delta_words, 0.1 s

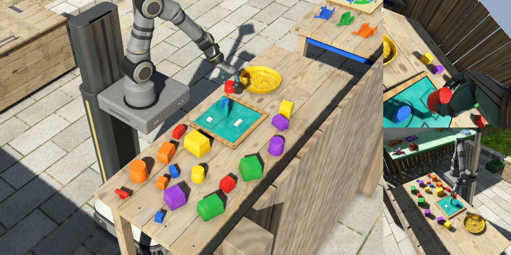R 147 1165 1491, 5 100 -3, 86 -6 -51, 34, tips 13 15 104, 18 61 105, 3 63 105. Base. Camera 1335, -1 69 72, 100 2 0

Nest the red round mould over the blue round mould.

R left 11 down 41 away 36 tipaway 2 tipleft 3 close 15t501511498i500493499m500495499 B500500500
